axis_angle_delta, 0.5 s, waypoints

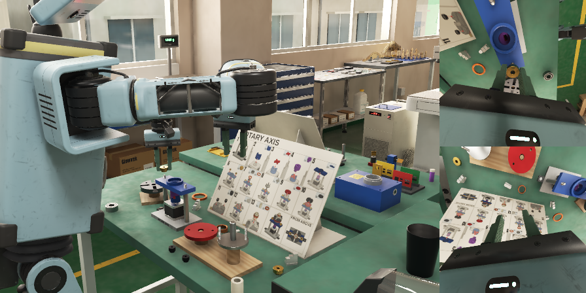R 453 -202 258, 1 0 -100, -42 91 0, 40. L 375 56 167, 0 -1 -100, -87 50 0, 25. Base. Camera -389 -1135 643, 62 73 -28, 76 -65 -2

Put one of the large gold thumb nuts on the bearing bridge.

right position: 0.0 0.0 0.0
left position: 0.0 0.0 -0.5; rotation: -0.09 -0.48 -0.87 0.3; gripper: 0.0
base: 0.0 0.0 0.0
